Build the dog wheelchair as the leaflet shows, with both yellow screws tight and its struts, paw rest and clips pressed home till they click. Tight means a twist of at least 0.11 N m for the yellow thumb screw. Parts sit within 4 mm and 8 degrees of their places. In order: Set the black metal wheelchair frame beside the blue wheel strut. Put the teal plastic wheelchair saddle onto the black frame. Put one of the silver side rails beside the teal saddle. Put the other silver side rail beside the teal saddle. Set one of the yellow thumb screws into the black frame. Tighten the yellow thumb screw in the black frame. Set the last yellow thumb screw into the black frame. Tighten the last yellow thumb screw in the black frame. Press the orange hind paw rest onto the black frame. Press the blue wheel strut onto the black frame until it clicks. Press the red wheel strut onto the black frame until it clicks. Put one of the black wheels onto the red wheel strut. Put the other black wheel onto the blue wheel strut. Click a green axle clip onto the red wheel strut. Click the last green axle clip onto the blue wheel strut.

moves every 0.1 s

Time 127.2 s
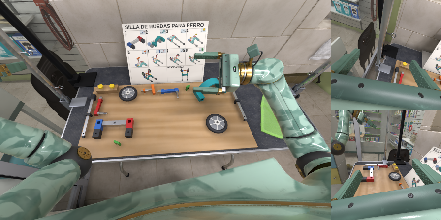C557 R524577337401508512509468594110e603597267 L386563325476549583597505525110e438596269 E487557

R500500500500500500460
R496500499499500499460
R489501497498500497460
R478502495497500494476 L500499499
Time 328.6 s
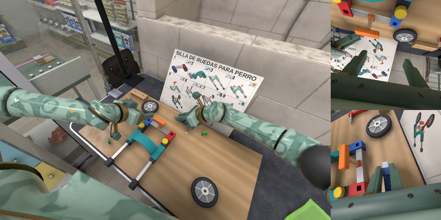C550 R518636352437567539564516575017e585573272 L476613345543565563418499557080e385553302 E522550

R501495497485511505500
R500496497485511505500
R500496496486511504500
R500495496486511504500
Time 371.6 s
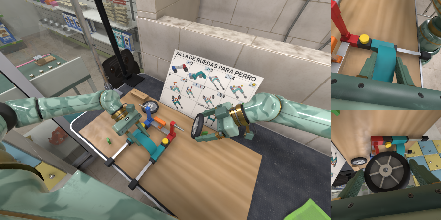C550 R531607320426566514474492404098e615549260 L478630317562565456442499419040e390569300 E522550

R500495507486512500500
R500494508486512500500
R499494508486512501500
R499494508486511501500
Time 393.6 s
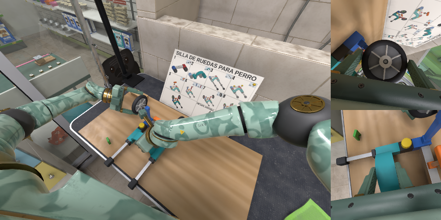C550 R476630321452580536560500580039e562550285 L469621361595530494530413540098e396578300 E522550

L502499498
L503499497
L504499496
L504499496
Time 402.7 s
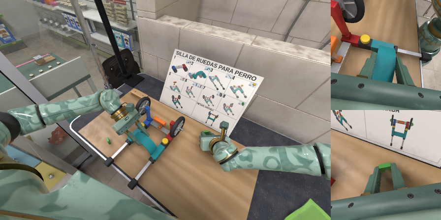C550 R550641334497564577600500504023e602561267 L478630317562564456443499418040e390575296 E522550

R495476497497495498500 L500500499
R491476496495491498500
R488479495493488497500e502469506
R486481494492486497500e501473504
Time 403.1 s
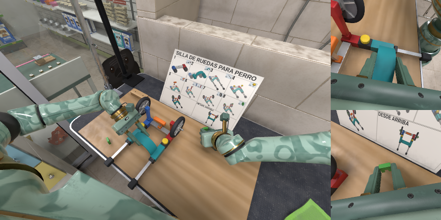C550 R546632332490569571599498516023e604550270 L478630317562564456443499418040e391575296 E522550

R485482493493484498500e499473504
R484483493494483499500e497471505
R483484493495483500500e495471505
R483484493497483501500e494473504
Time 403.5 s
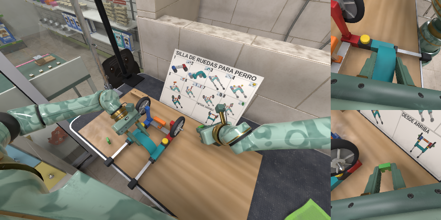C550 R539624329475576560592498540023e603538271 L478630317563564456443499418040e390575296 E522550

R482484493498483502500e495476502
R482484493500483503500e496481501
R482484494501483503500e496485501
R482485494503483504500e500492499
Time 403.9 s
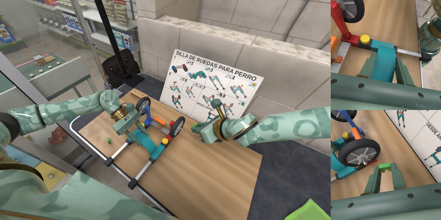C550 R531617327458575551579501562023e601529272 L478630317563564456443499418040e390575296 E522550

R482485495504483505500e503496497
R483487495505485505500e506503496
R484489496506487505500e507508496
R488493497505490505500e506509497
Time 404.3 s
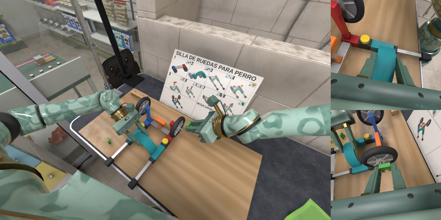C550 R523612325442568545562501578023e603530271 L478630317563564456443499418040e391575296 E522550

R492495498504494504500
R496498499502497502500
R499499500
hold
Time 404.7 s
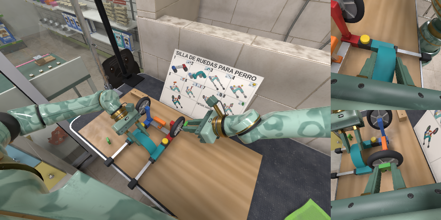C550 R521611324437564544557500582023e604531270 L478630317563564456443499418040e390575296 E522550

hold
R500500500
R498501500499501498500
R497502501498501497500
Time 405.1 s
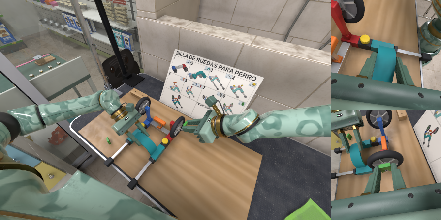C550 R521611324439566544558500582023e603531271 L478630317563564456443499418040e390575296 E522550

R496503501498502497500
R496503501498502497500
R496503501498502497500
R497503501498501498500
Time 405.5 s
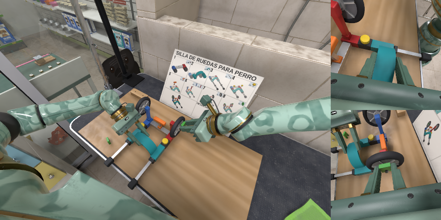C550 R519612325442569543560500580023e598528274 L478630317563564456443499418040e390575296 E522550

R497504500498501498500
R498504500
R499504500
R499505500
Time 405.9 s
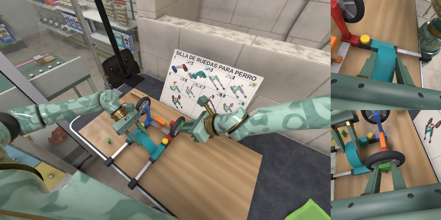C550 R518615325444571543561500580023e596527275 L478630317563564456443499418040e391575296 E522550

R500505500
R500505499
R500505499
R500500500
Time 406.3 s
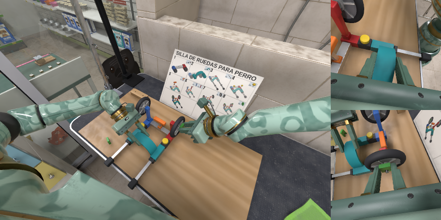C550 R518616326444570543561500580023e596530275 L478630317563564456443499418040e390575296 E522550

hold
hold
hold
hold
hold
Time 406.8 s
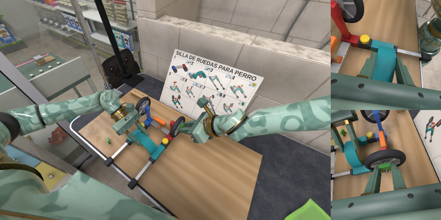C550 R518616325444571543561500580023e596529275 L478630317563564456443499418040e391575296 E522550

hold
R499500501
R498500501
R498500501
R498500501
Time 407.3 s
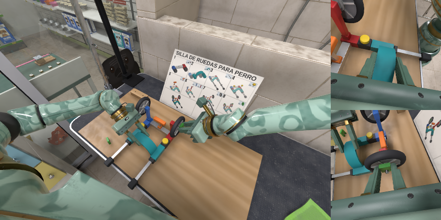C550 R518616326444571543561500580023e595529276 L478630317563564456443499418040e391575296 E522550

hold
R498500501
hold
hold
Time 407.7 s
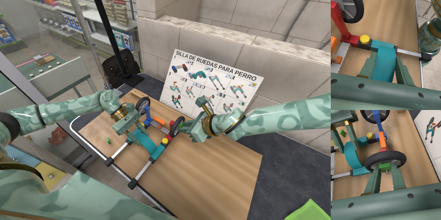C550 R517616326444571542561500580023e594529276 L478630317563564456443499418040e390575296 E522550

hold
hold
hold
R499499501
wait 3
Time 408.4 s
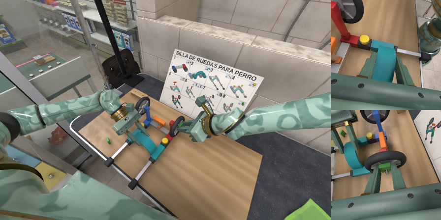C550 R517616326444571542561500580023e594529276 L478630317563564456443499418040e390575296 E522550

hold
R499501500
R499502500
R499504500
R500504500501500502500
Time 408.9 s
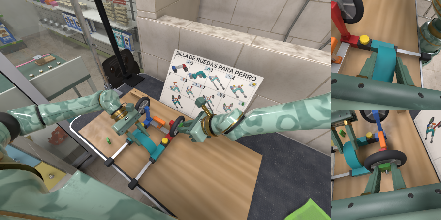C550 R517617326444571543561500580023e594530276 L478630317563564456443499418040e390575296 E522550

R499504499503500504500
R499503499504500505500
R500504499504500505500
R500505499
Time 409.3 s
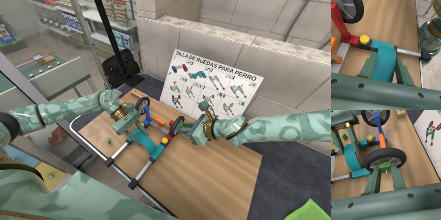C550 R517618326440565546561500579023e600539273 L478630317563564456443499418040e390575296 E522550

R500507499
R499509499
R499511499
R499512499
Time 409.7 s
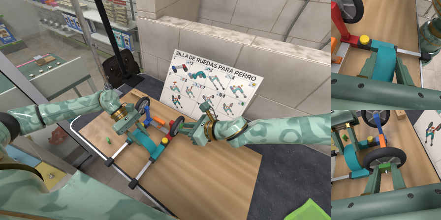C550 R518618327439563547561500579023e602541272 L478630318563565456443499418040e390575296 E522550

R500500501500500500500 L500500501500500500500
R499500500499500499500
hold
hold
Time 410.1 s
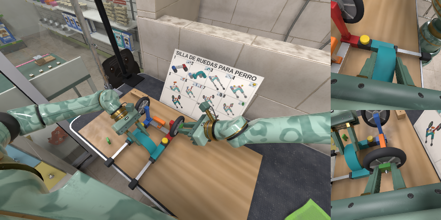C550 R518618326439564547561500579023e602540272 L478630317563564456443499418040e390575296 E522550

hold
hold
R499501499499500499540
R499501499499500499540
R500501499499500500540
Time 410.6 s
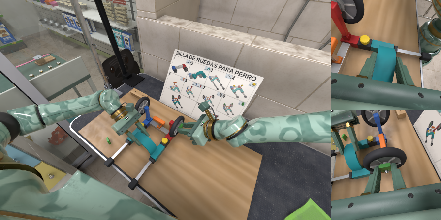C550 R517618326439564547561500579023e601540273 L478630317563564456443499418040e390575296 E522550

R500501499499500500540
R500501499499500499540
R500501499499500499540
R500500500500500500525
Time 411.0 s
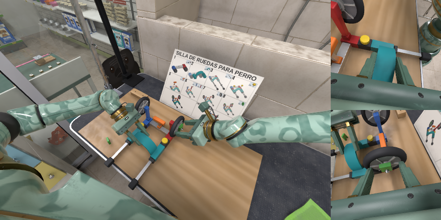C550 R517618326440565546561500579063e601540273 L478630317563564456443499418040e390575296 E522550

hold
R501499499
R503495498
R506491495
